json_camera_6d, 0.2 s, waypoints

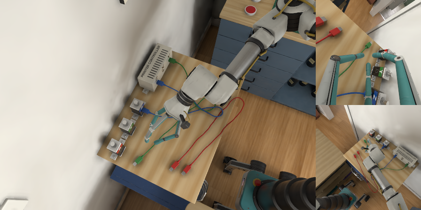R -24 123 885, -53 68 51, -83 -55 -11, 29, tips 0 -21 200, 18 10 199, -18 10 200. Camera 931, -7 -38 -92
{"arm": {"position": [-0.024, 0.123, 0.885], "rotation": [-0.201, 0.478, -0.855, -0.827, -0.551, -0.114], "gripper": 0.029, "thumb": [0.000, -0.021, 0.200], "index": [0.018, 0.010, 0.199], "middle": [-0.018, 0.010, 0.200]}}

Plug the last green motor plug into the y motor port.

{"arm": {"position": [-0.047, 0.163, 0.886], "rotation": [-0.128, 0.489, -0.863, -0.882, -0.454, -0.126], "gripper": 0.029, "thumb": [0.000, -0.021, 0.200], "index": [0.018, 0.011, 0.199], "middle": [-0.018, 0.010, 0.200]}}
